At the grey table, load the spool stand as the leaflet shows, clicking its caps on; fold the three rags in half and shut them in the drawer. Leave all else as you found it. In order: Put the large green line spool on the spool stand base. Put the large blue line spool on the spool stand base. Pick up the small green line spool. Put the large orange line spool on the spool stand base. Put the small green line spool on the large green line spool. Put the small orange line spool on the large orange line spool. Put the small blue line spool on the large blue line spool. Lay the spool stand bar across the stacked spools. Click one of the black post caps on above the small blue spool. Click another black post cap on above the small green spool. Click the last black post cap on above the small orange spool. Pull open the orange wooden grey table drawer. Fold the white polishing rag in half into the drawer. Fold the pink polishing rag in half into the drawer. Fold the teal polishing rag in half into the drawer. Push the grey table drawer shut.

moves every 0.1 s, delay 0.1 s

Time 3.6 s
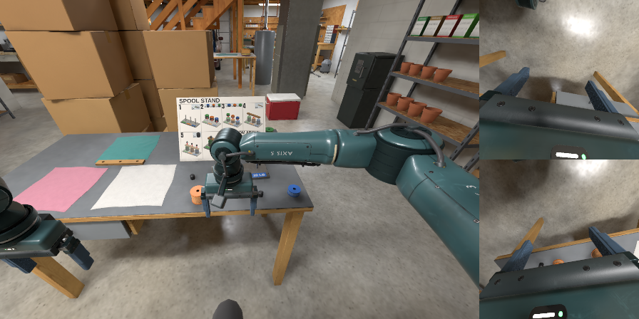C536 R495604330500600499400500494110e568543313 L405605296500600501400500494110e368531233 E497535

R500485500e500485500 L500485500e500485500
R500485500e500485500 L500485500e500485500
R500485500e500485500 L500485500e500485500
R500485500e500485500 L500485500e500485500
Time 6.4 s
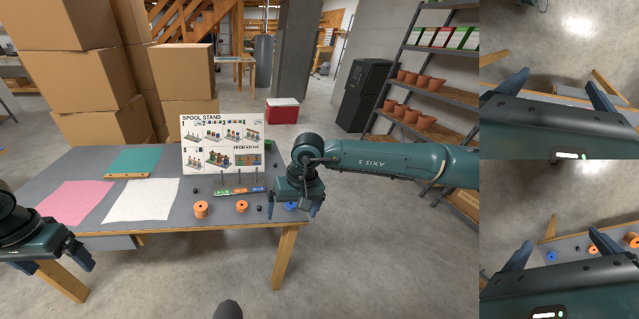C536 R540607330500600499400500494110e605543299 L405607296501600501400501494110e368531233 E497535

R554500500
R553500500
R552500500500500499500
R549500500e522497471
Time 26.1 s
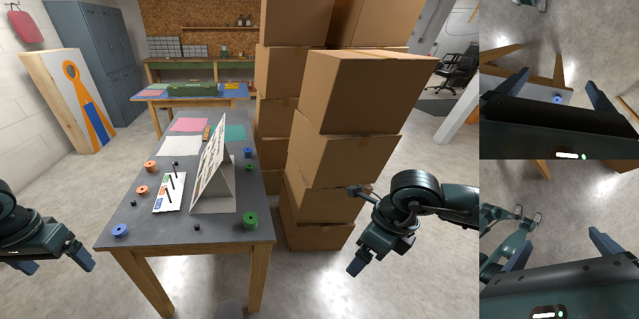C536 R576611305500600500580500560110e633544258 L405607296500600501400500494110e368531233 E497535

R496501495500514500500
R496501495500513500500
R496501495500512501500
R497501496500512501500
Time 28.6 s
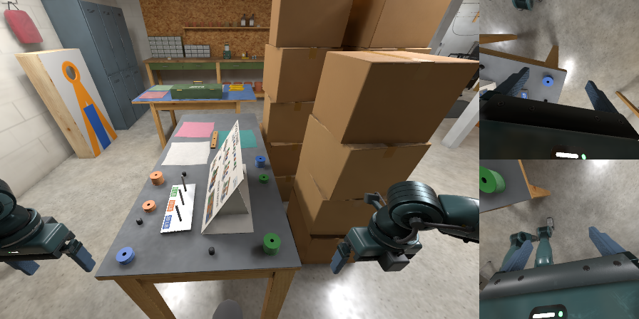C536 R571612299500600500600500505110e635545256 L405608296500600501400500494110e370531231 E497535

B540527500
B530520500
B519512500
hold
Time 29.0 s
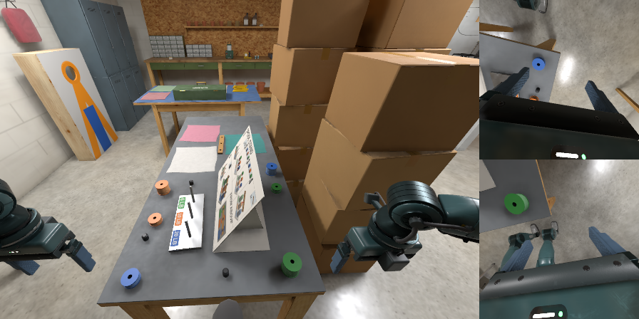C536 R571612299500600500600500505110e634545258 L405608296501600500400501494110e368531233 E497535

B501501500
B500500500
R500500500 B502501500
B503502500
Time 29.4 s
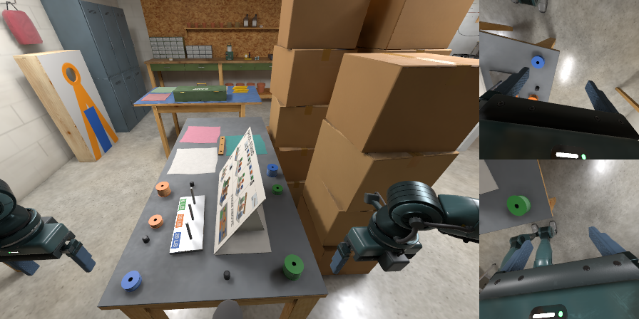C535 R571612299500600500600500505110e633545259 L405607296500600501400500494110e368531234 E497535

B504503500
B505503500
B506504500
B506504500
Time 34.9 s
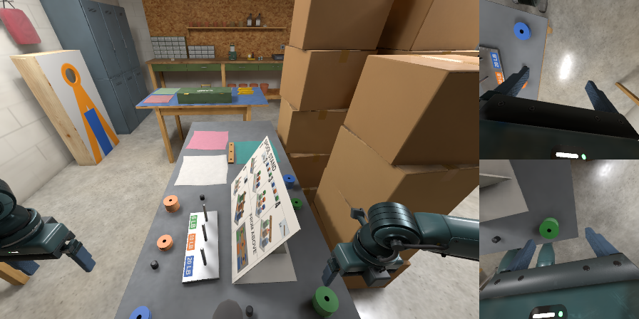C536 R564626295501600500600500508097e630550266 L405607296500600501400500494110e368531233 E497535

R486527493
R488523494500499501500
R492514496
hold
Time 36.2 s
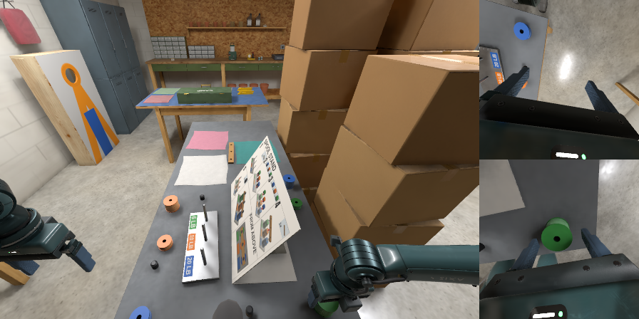C536 R559646292500600500600500509083e625560273 L405607296500600501400500494110e368531233 E497535

R500504500
hold
R500500500500500500496
hold
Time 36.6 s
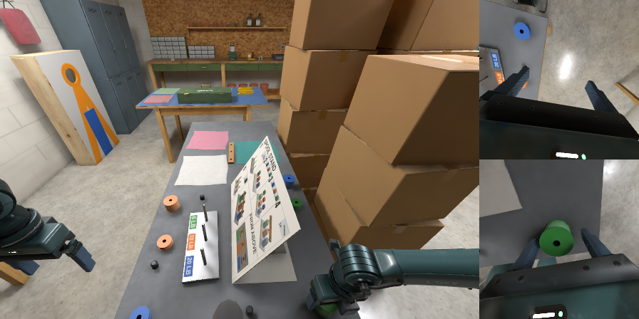C536 R559648292500600500600500509079e624561273 L405607296500600501400500494110e368531233 E497535

R500500500500500500496
hold
R500500500500500500496
hold
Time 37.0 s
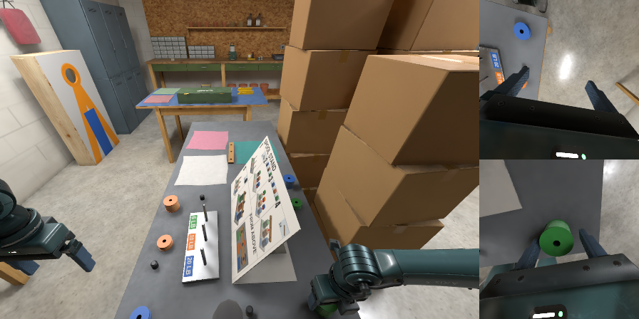C536 R559648292500600501600500509071e624561273 L405607296500600501400500494110e368531233 E497535

R500500500500500500496
hold
R500500500500500500496
hold
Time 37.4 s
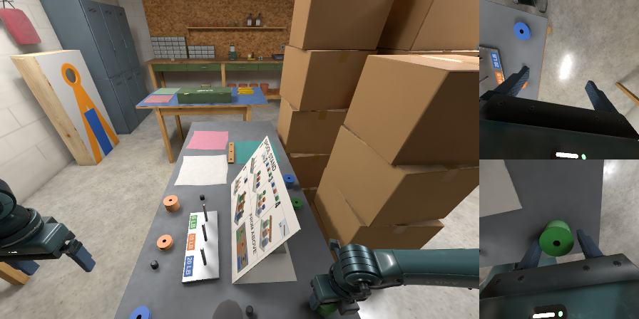C536 R559648292500600500600500509067e624561273 L405607296500600501400500494110e368531233 E497535

R500500500500500500496
hold
R500500500500500500496
hold
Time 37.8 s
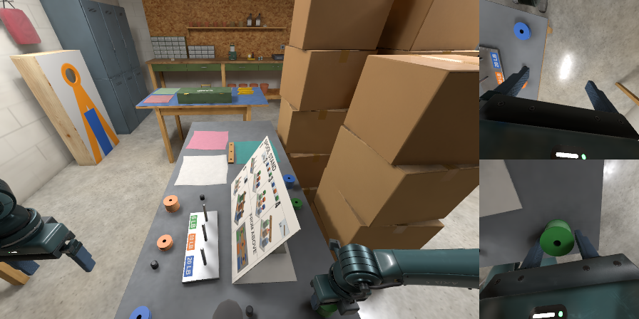C536 R559648292500600500600500509056e624561273 L405607296500600501400500494110e368531233 E497535

R500500500500500500496
hold
R500500500500500500496
hold
R500500500500500500505
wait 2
R501490502
R501479504
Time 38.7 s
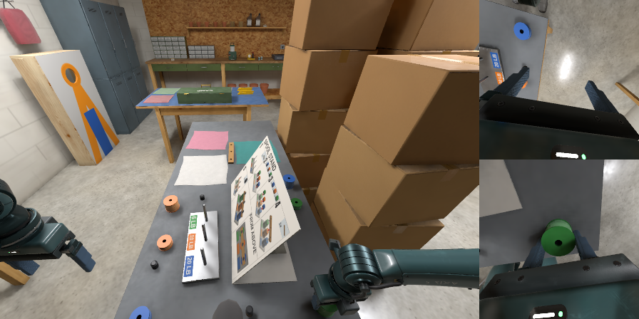C536 R559647292500600500600500509054e625560273 L405607296500600501400500494110e368531233 E497535

R501472505
R501472505499500500500
R502470506
R502469507
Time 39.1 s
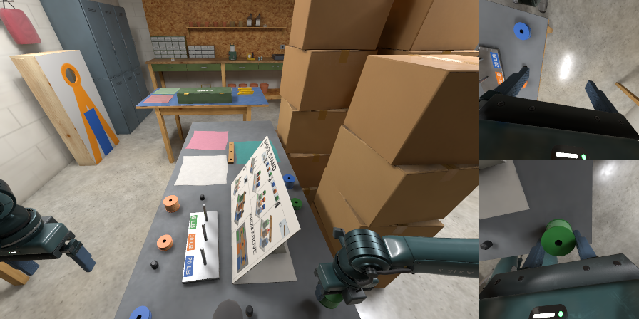C536 R559636294500600500600500509054e626556272 L405607296500600501400500494110e368531233 E497535

R502467508
R503466509
R504464510
R504462510e502484498
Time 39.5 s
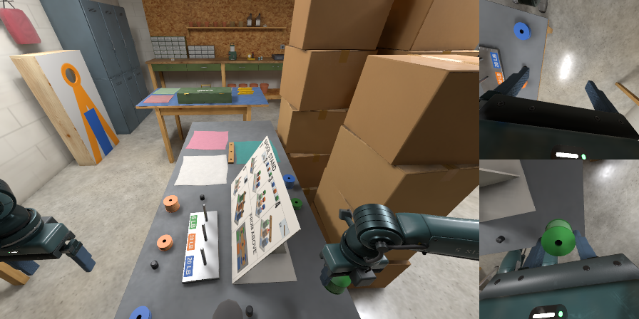C536 R561621298500600500600500509054e629550269 L405607296500600501400500494110e368531233 E497535

R504461511
R504459512
R504460513
R504460515
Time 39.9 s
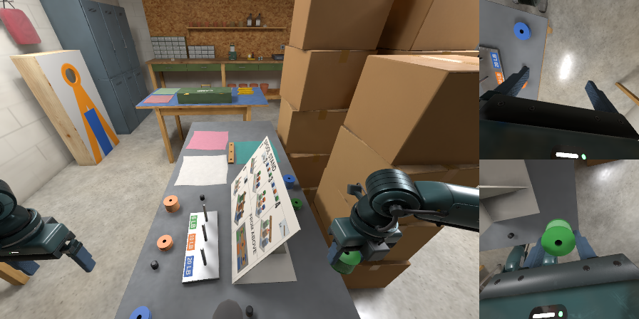C536 R562604303500600500600500509054e629544269 L405608296500600501400500494110e368531233 E497535

R504461516
R503462517
R502464518
R500467520
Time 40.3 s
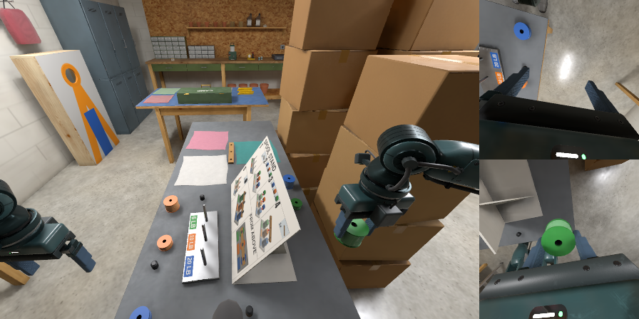C536 R564588310500600500600500509054e628540272 L405608296500600501400500494110e368531233 E497535

R496468524e489485518
R491468528e486486523
R486470531e481485527
R483472533e477488530
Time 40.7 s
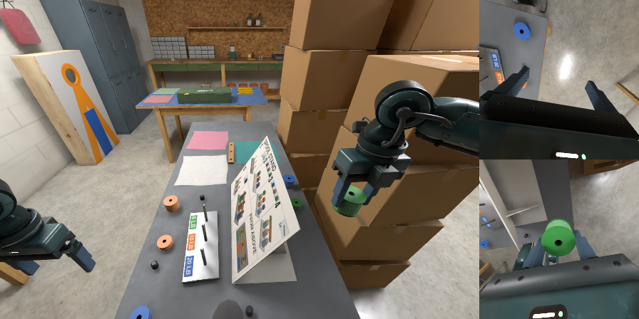C536 R561577319500600499600500509054e624536278 L405608296500600501400500494110e368531233 E497535

R480477533e475488529
R478483532
R478491529
R478495526
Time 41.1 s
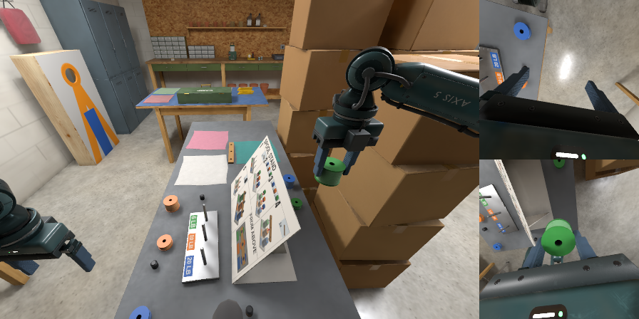C536 R552567334500600499600500509054e611530292 L405607296500600501400500494110e368531233 E497535

R477499523
R475500522
R474500521
R473500520
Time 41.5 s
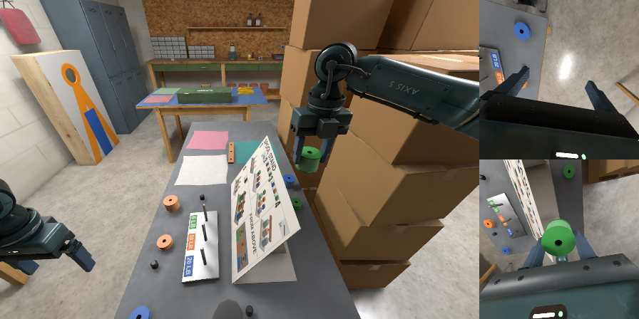C536 R541567343500600499600500509054e601529300 L405607296500600501400500494110e368531233 E497535

R473500518
R473500516
R474500514
R477500512
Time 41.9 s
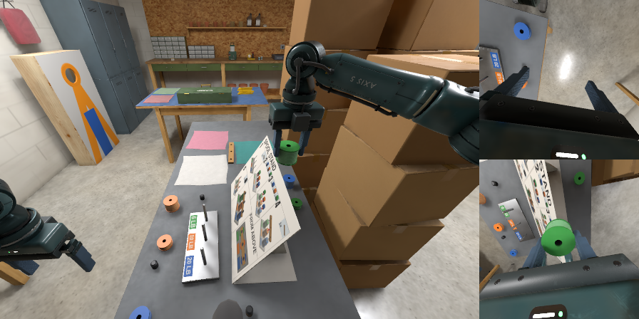C536 R531567349500600499600500509054e592528305 L405607296500600501400500494110e368531233 E497535

R485500508
hold
hold
hold
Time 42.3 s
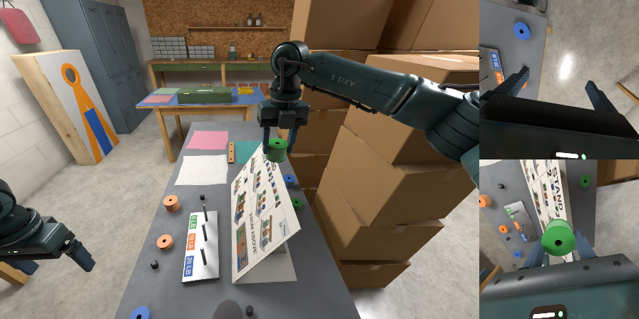C536 R526567352500600500600500509054e585528308 L405607296500600501400500494110e368531233 E497535

hold
hold
B500501500
B500503500
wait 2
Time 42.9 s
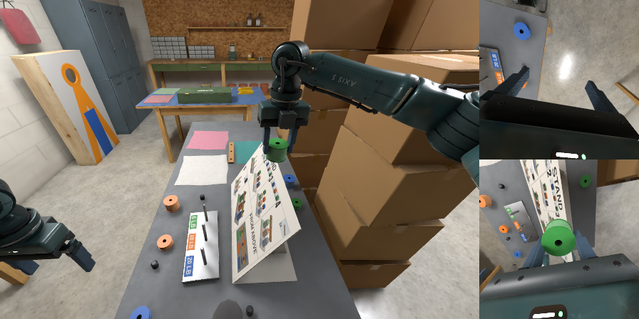C536 R526567352500600500600500509054e585528308 L405607296500600501400500494110e368531233 E497535

hold
hold
hold
hold
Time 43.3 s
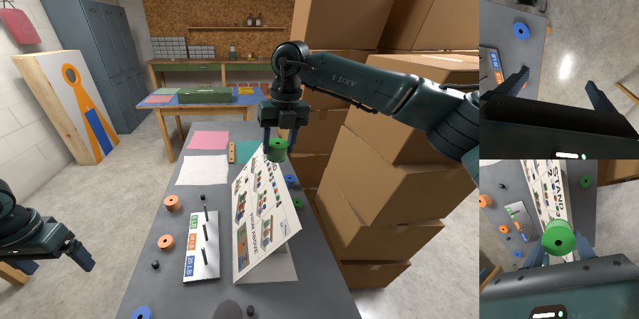C536 R526567352500600500600500509054e585528308 L405607296500600501400500494110e368531233 E497535

hold
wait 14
B500500502
B500500513
B500500530
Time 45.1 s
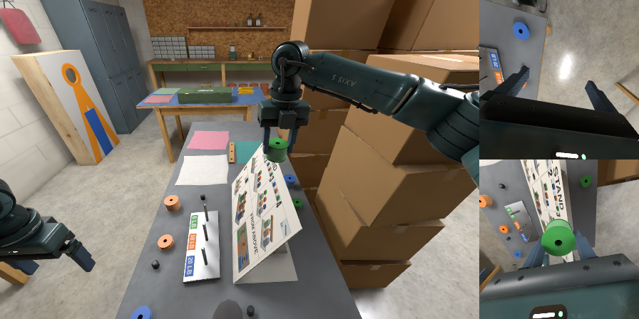C536 R526567352500600500600500509054e584528308 L405607296500600501400500494110e368531232 E497535

B500500546
B500500550
B500500543
B500500525
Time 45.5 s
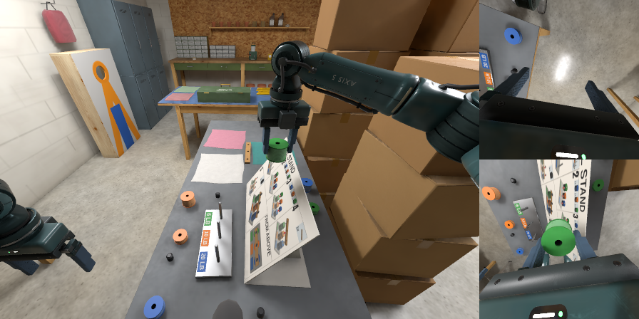C536 R526567352500600500600500509054e584528309 L405607296501600501400501494110e368531231 E497535

hold
B500500501
B500500502
B500500504
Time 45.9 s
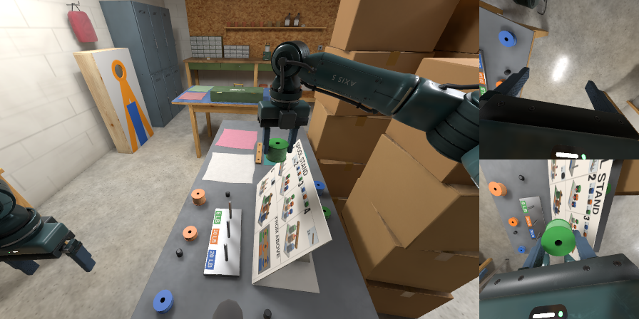C536 R526567352500600500600500509054e585528308 L405607296500600501400501494110e368531233 E497535

B500500506
B500500508
B500500510
B500500511
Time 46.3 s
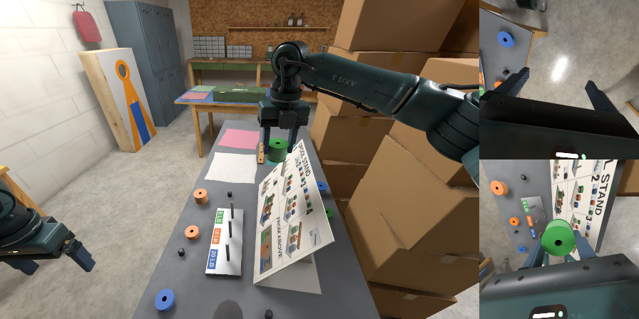C536 R526567352500600500600500509054e585528308 L405607296500600501400500494110e368531233 E497535

B500500512
B500500513
B500500514
B500500515
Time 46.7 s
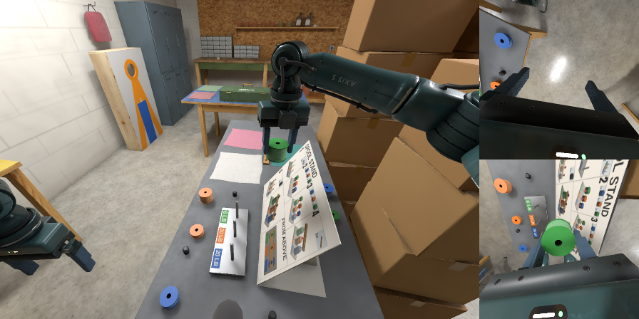C536 R526567352500600500600500509054e585528308 L405607296500600501400500494110e368531233 E497535

B500500516
B500500517
B500500518
B500500518
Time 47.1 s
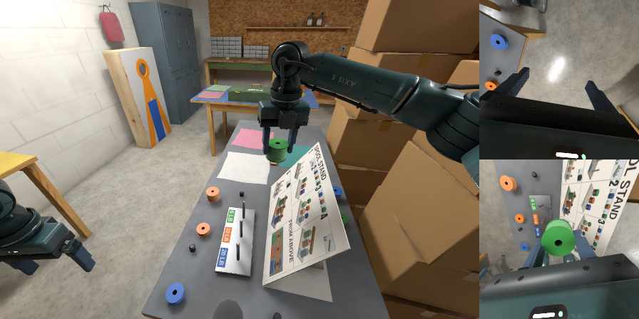C536 R526567352500600500600500509054e585528308 L405607296500600501400500494110e368531233 E497535

B500500518
B500500518
B500500519
B500500519
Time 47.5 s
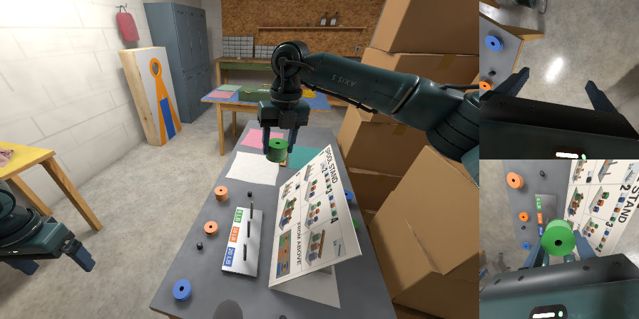C536 R526567352500600500600500509054e585528308 L405607296500600501400500494110e368531233 E497535

B500500518
B500500518
B500500517
B500500517
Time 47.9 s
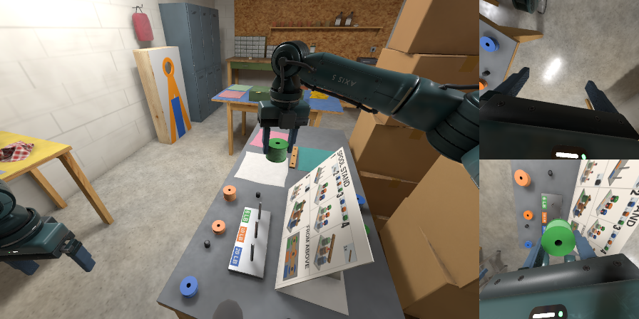C536 R526567352500600500600500509054e584528308 L405607296500600501400500494110e368531232 E497535

B500500516
B500500515
B500500514
B500500513
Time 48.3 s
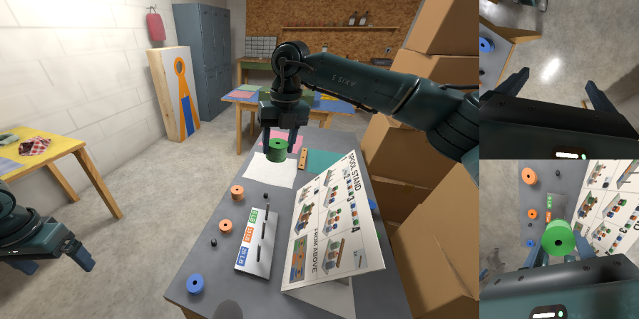C536 R526567352500600500600500509054e585528308 L405607296500600501400501494110e368531232 E497535

B500500512
B500500510
B500500508
B500500507
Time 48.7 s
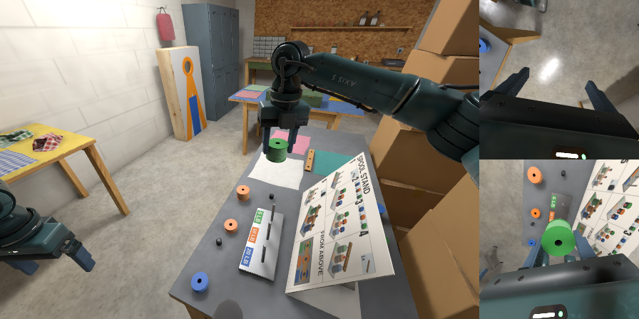C536 R526567352500600500600500509054e585528308 L405607296500600501400501494110e368531233 E497535

B500500506
B500500505
hold
hold
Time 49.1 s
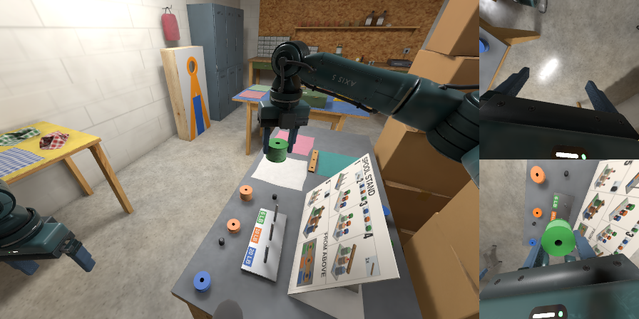C536 R526567352500600500600500509054e585528308 L405607296500600501400501494110e368531233 E497535

hold
hold
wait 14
R503511499500503500500
R505523499500507500500
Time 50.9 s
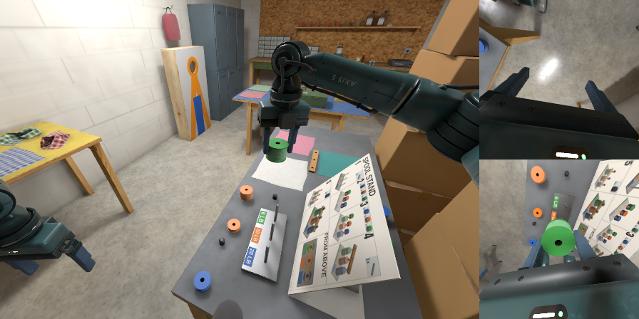C536 R527568352500600500600500508054e586528308 L405607296500600501400500494110e368531233 E497535

R508532499500510500500
R509534499500511500500
R510538498500512500500
R510540498500513500500
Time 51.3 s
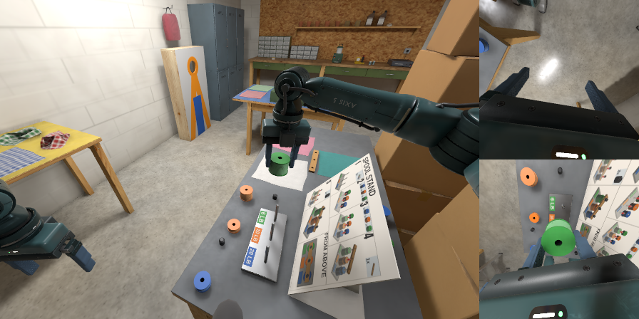C536 R530583351500600500600500492054e590535307 L405607296500600501400500494110e368531233 E497535

R510541499500513500500
R509541499500512500500
R509539498500512500500
R509536498501511500500
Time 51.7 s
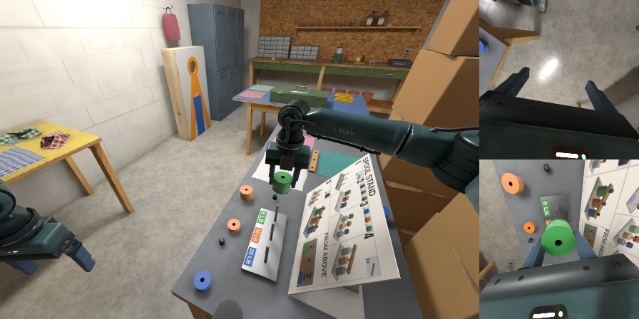C536 R534600351500600499597500475054e594543305 L405607296500600501400500494110e368531233 E497535

R509533499501510500500
R507528499500509500500
R504516499
R501505500500502500500
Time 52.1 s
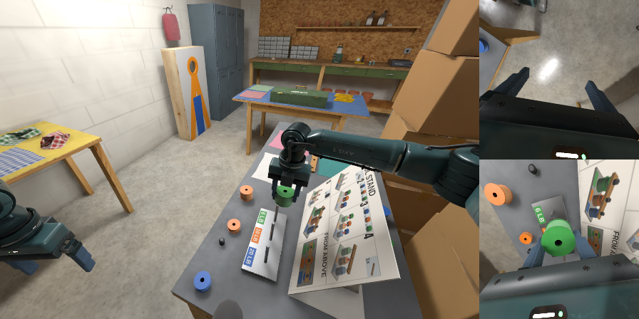C536 R537611350500600500593500463054e596548304 L405607296500600501400500494110e368531233 E497535

hold
hold
Re499493501
Re499481502
Re498475502
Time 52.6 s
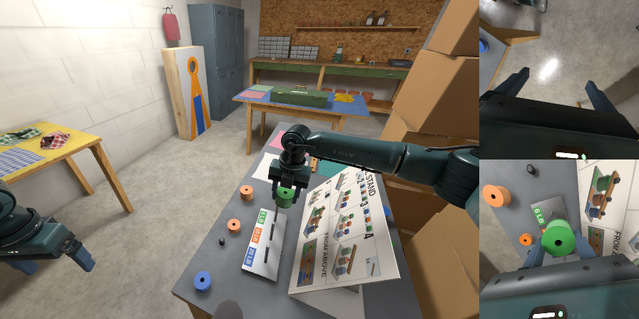C536 R537611350500600500593499463054e596548304 L405607296500600501400500494110e368531233 E497535

Re496473502 Le501498501
R499499500e495472501
Re491472502
Re491473501
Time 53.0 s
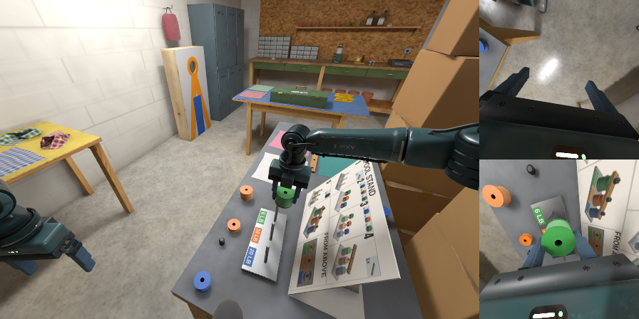C536 R537611350500600500593500463054e594537305 L405607296500600501400500494110e368530233 E497535

Re489474501 Le499504499
Re488474500
Re490481500
hold
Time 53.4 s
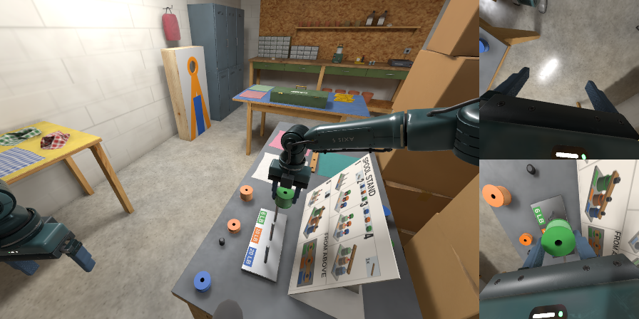C536 R537611350500600500593500463054e589526306 L405607296500600501400500494110e368531233 E497535

hold
R499505503
R498510507500500501500
R497514510
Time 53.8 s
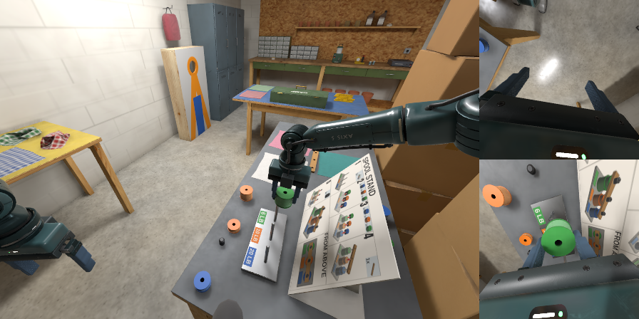C536 R537612351500600500593500463054e588524306 L405607296500600501400500494110e368531233 E497535

R498515511
R498514510
R498512508
R498507505
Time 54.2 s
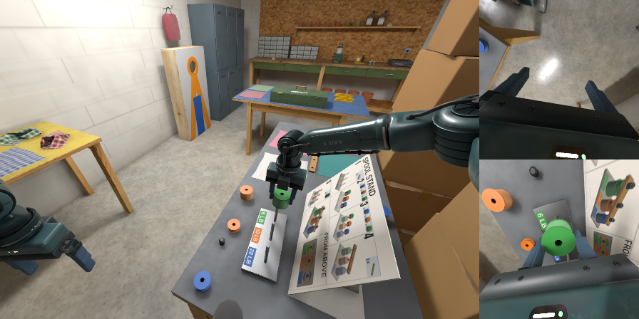C536 R536618355500600500593500463054e585529308 L405607296500600501400500494110e368531233 E497535

hold
hold
hold
R500502500
R499505499
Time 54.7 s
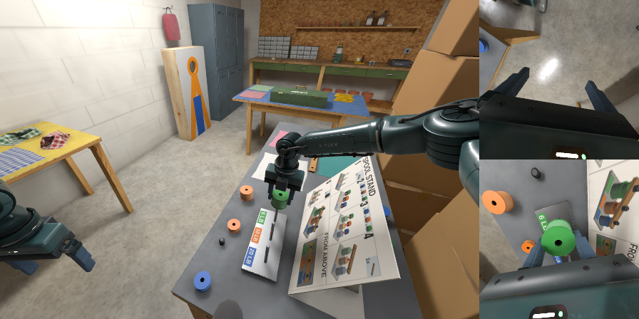C536 R535619356500600500593500463054e583531309 L405607296500600501400500494110e368531233 E497535

R499508499
R500509499
R500509500
R500509500
